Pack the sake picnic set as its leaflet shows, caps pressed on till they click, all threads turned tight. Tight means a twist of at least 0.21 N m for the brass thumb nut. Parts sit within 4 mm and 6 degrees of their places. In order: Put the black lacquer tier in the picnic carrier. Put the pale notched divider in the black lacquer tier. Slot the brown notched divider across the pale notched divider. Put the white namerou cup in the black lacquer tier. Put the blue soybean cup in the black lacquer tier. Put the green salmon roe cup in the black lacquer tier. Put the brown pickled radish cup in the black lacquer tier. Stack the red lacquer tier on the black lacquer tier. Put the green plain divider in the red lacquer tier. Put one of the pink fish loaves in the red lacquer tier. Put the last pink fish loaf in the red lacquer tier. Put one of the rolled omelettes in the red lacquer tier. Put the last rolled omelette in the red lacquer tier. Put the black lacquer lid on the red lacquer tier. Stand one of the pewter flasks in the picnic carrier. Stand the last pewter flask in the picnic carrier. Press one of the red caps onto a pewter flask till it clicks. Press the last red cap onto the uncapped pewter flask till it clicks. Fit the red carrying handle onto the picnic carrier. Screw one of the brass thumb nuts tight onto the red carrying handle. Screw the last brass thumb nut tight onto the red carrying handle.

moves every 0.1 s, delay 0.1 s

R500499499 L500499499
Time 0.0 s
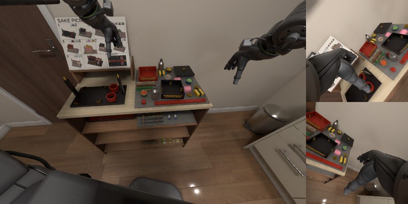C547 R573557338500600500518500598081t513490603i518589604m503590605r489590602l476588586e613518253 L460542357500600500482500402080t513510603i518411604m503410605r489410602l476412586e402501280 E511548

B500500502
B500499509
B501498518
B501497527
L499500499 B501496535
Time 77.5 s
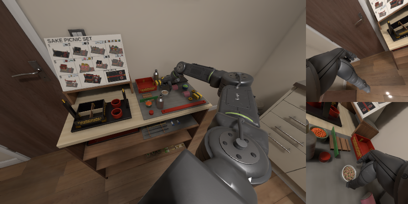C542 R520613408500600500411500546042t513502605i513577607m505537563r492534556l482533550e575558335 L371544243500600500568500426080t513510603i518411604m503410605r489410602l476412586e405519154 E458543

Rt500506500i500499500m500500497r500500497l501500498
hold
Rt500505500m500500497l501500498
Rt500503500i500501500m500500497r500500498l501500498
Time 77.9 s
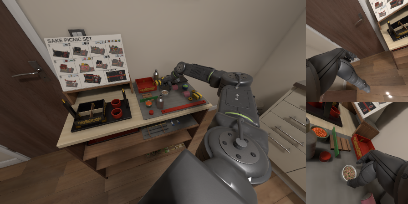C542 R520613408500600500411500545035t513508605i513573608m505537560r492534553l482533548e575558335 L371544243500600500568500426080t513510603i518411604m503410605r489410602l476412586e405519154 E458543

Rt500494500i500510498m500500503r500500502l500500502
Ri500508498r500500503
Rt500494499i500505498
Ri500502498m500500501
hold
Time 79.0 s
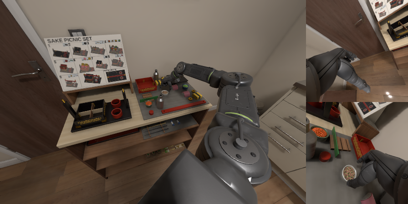C542 R520613408500600500411500546038t513507605i513578607m505537561r492534555l482533549e575558335 L371544243500600500568500426080t513510603i518411604m503410605r489410602l476412586e405519154 E458543

R500501499t500493500i500505498m500500502r500500502l500500501
R500508499t500492500i500502498m500500503
R500515499499500500500
R501519499i500499500l500500501
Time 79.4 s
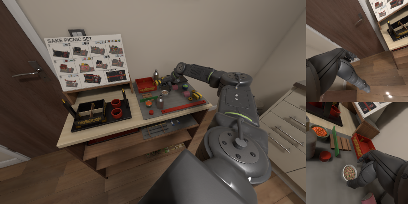C542 R520614409500600500411500545041t513504605i513579605m505537562r492534555l482533549e575558335 L371544243500600500568500426080t513510603i518411604m503410605r489410602l476412586e405519155 E458543

R501517499i500498500
R501511499
hold
R500501499
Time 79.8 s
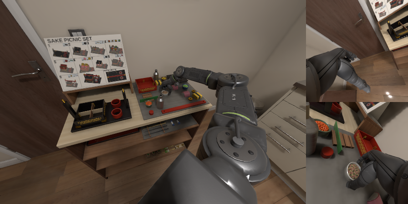C542 R520620408500600499411500545042t513502604i513577605m505537562r492534555l482532550e574559335 L371544243500600500568500426080t513510603i518411604m503410605r489410602l476412586e405519154 E458543

Rt500502500i500497500
Rt500505500i500494500
hold
Rt500504500i500495500
Rt500504500i500495500
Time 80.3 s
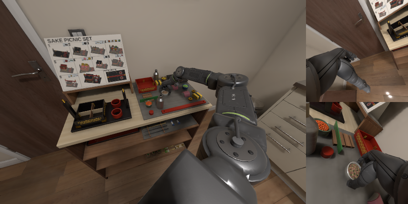C542 R520620408500600499411500546036t513506604i513572605m505537562r492534555l482532550e574559335 L371544243500600500568500426080t513510603i518411604m503410605r489410602l476412586e405519154 E458543

Ri500495500
Rt500499500i500499500
Rt500505500i500494500m500500499r500500499l500500499
Rt501512499i501488499m500500497r500500498l500500498
Rt501516499i501485498l501500498
R500497499m500500497r500500497l501500498
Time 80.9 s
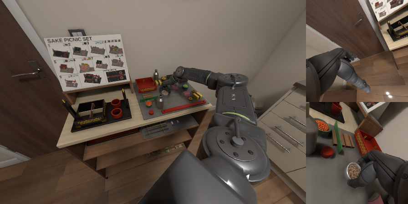C542 R520620408500600499411500546032t513508604i513568605m505537561r492534554l482533549e574559335 L371544243500600500568500426080t513510603i518411604m503410605r489410602l476412586e405519154 E458543

R496484498t501517498i501484498m500500497l501501498e500493500 Le500499501
R488471497r500500498
R472464495m500500497r500500498l500500498
R456466492r500500498l500500498
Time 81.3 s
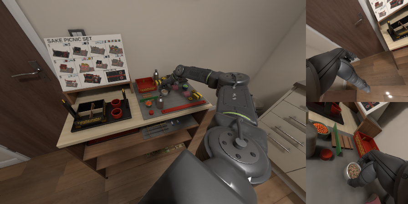C542 R519616408500600500411500545031t513509604i513568605m505537557r492534552l483533547e574558335 L371544243500600500568500426080t513510603i518411604m503410605r489410602l476412586e405519154 E458543

R443473490
R437480488m500500498r500500498l500500498
R434486487
R433489486e465492515
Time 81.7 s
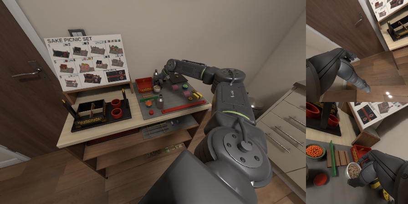C542 R499606405500600499411500546031t513509604i513568605m505537555r492534549l482533544e566555340 L371544243500600500568500426080t513510603i518411604m503410605r489410602l476412586e405519154 E458543

R434491485t500516498m500501498r500501499l500501499e462491515
R434492484
R435493482
R435492481
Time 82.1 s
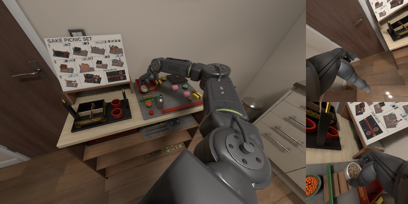C542 R477603400500600499411500546031t512509604i513568605m505538552r492534548l482534543e553552344 L371544243500600500568500426080t513510603i518411604m503410605r489410602l476412586e405519154 E458543

R436492479t501516498r499501499l500501500
R436491477e453490506
R437491475
R438491474
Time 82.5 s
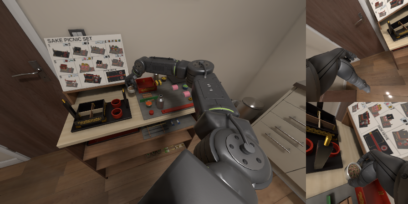C542 R458601394500600499411501546031t512509604i513568605m505538552r491535547l482535543e542551346 L371544243500600500568500426080t513510603i518411604m503410605r489410602l476412586e405519154 E458543

R438491473
R439492471
R440492470e448495493
R440493468e448494489
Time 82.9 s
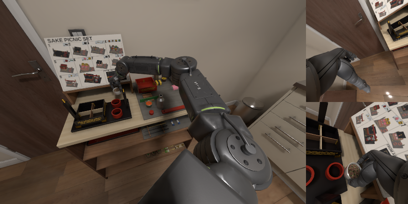C542 R436598386500600499411500546031t512509604i513568605m505538552r491535547l482535543e526548346 L372544243500600500568500426080t513510603i518411604m503410605r489410602l476412586e405519154 E458543

R441495468e446496486
R441497467e445499482
R441500467e442504478
R442503468e443507473
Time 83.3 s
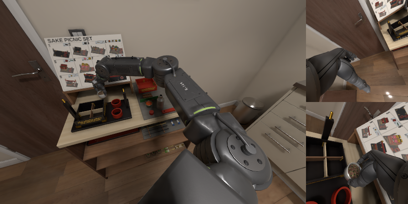C542 R416597375500600499411501546031t512509604i513568605m505538552r491535547l482535543e508546342 L372544242500600500568500426080t513510603i518411604m503410605r489410602l476412586e405519154 E458543

R447508471
R455512475
R470517482
R483519490
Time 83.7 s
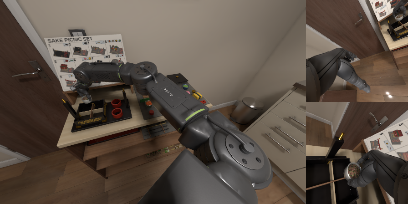C542 R397599365501600499411501545031t512509604i513568605m505538552r491535547l482535543e490549333 L372544242500600500568500426080t513510603i518411604m503410605r489410602l476412586e406519154 E458543

R494515496
hold
hold
hold
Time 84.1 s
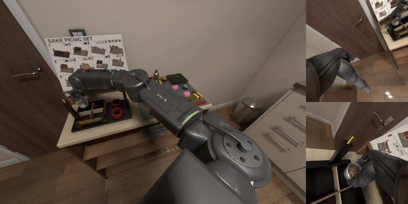C542 R392605363500600500411500546031t512509604i513568605m505538552r491535547l482535543e485554329 L372544243500600500568500426080t513510603i518411604m503410605r489410602l476412586e406519154 E458543

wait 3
Rt502516498r500501499
hold
R504499500
hold
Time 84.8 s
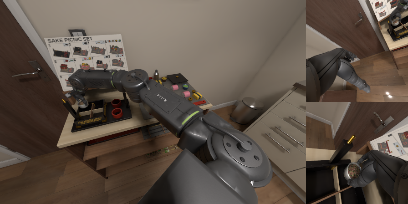C542 R392605363500600500411500546031t512509604i513568605m505538552r491536547l482535543e485554329 L372544242500600500568500426080t513510603i518411604m503410605r489410602l476412586e405519154 E458543

hold
hold
R502499500
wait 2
R501506499
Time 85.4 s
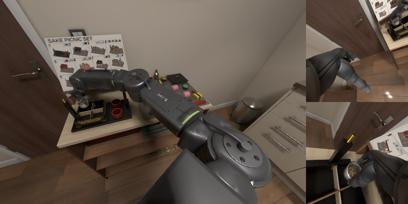C542 R393605363500600500411500546031t513509604i513568605m505538552r491536547l482535543e485553330 L372544242500600500568500426080t513510603i518411604m503410605r489410602l476412586e406519154 E458543

R501514499
R501520499
R501522499500499500500
R502521499
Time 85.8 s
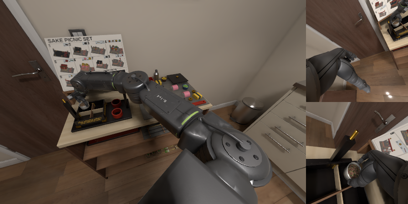C542 R393609363500600500411500546031t513509604i513568605m505538552r491536547l482535543e485556329 L372544243500600500568500426080t513510603i518411604m503410605r489410602l476412586e405519154 E458543

R502519499
R502513499
hold
hold
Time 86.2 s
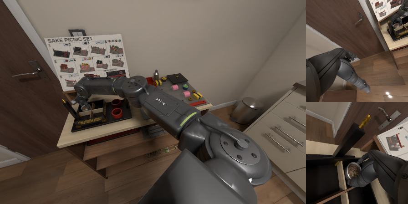C542 R393616363500600500411500545031t513509604i513568605m505538552r491536547l482535543e484560328 L372544242500600500568500426080t513510603i518411604m503410605r489410602l476412586e406519154 E458543

hold
R502499500
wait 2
Rt500508499i500491499
R502499499500501501500t499500500i500499500
Rt500499500i500501500
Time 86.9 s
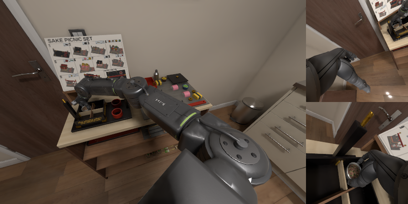C542 R393616363500600500411500545033t512508604i512569605m505538552r491536547l482535543e484560328 L372544243500600500568500426080t513510603i518411604m503410605r489410602l476412586e406519154 E458543

R502499499500500500500t500499500i500502500
Rt500499500i500502500
R502499499500500500500t500498500i500503500
R502497500t500497500
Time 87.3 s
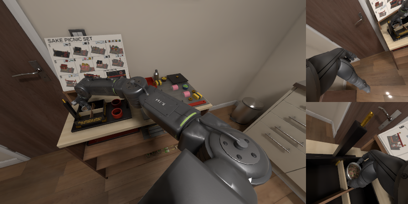C542 R393616363500600500411500545035t512506604i513571605m505538552r491536547l482535543e484560328 L372544243500600500568500426080t513510603i518411604m503410605r489410602l476412586e405519154 E458543

R502493500i500503500m500500502r500499501l500500501
R503482500t500496500i500504500m500499505l500500502
R507471502r500498505l501498504e506481506 Le500499501
R521464509500503500500m500500505r500499504l500499503
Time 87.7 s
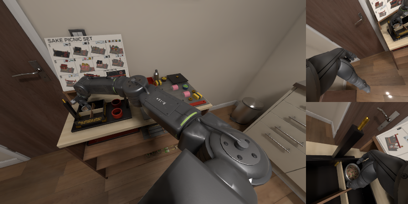C542 R393613363499600500411500545041t512503604i512575605m505537555r491535548l481535544e484559329 L372544243500600500568500426080t513510603i518411604m503410605r489410602l476412586e406519154 E458543

R537463518500507500500i500501500m500500505l501499504
R550466525500509500500r500500502l500499503
R558470529500510500500t500501500m500499503
R561475531499509500500r500500502l500500501e553478522
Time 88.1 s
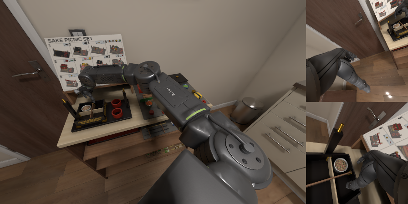C542 R404601369499600501414499552043t512501604i512576605m505537561r491534552l482533549e495549336 L372544243500600500568500426080t513510603i518411604m503410605r489410602l476412586e406519154 E458543

R562478532499509499500m500500501l501500501e552484518
R563482533499509499500r500500502e551487514
R564484533499509499500e551491511
R565488534499509499500
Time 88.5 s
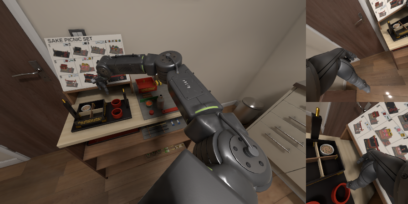C542 R427593381499600500421499562042t512502604i512576605m505537562r492534554l482533550e517542344 L372544242500600500568500426080t513510603i518411604m503410605r489410602l476412586e405519154 E458543

R565490533500508500500r500500501
R565492533500508500500
R565494532500508500500e547501501
R565497532500508499500e543502499
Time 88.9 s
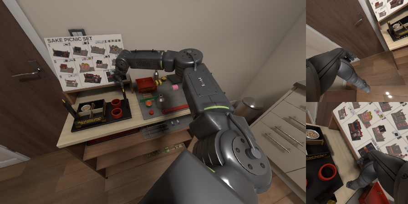C542 R446591391499600500427499568042t512502604i512576605m505537562r492534555l482533550e531541346 L371544243500600500568500426080t513510603i518411604m503410605r489410602l476412586e405519154 E458543

R566499531500508499500e542504497
R566502530500508499500e539506496
R566503529499508499500
R566505528500508500500
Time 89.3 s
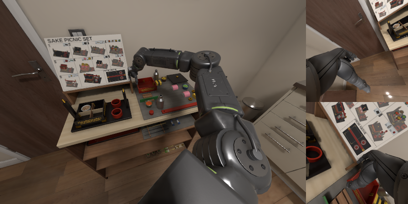C542 R467591402499600500433499575042t512502604i512576605m505537562r492534555l482533550e546543345 L371544243500600500568500426080t513510603i518411604m503410605r489410602l476412586e405519154 E458543

R566505527500508500500
R567507525500508500500
R567508524500508499500
R568510523500508499500
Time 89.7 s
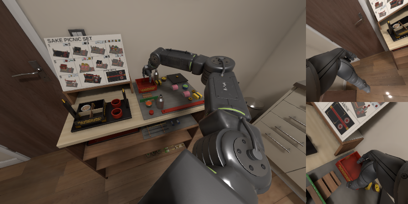C542 R492593413499600500442500581042t512502604i512576605m505537562r492534555l482533550e560547342 L371544243500600500568500426080t513510603i518411604m503410605r489410602l476412586e405519154 E458543

R568510522500508499500e524506490
R568510521500508500500
R568510519500508500500
R568511517500508500500
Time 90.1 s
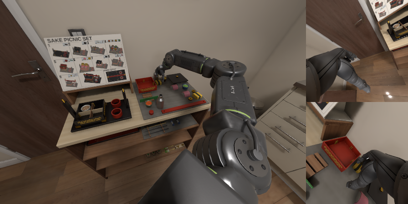C542 R512596419499600500448500586042t512502604i512576605m505537562r492534555l482533550e567549339 L371543243500600500568500426080t513510603i518411604m503410605r489410602l476412586e405519154 E458543

R569512516500508499500
R569512515501508499500
R569512514501509499500
R569513513501510499500
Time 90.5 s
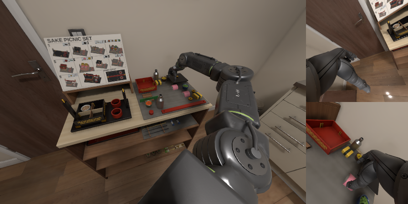C542 R536601425500600499456500590042t512502604i512576605m505537562r492534555l482533550e573552336 L371543243500600500568500426080t513510603i518411604m503410605r489410602l476412586e405519154 E458543

R567513512500510500500
R563516510500509500500
R554517508500507500500
R538520505501504499500
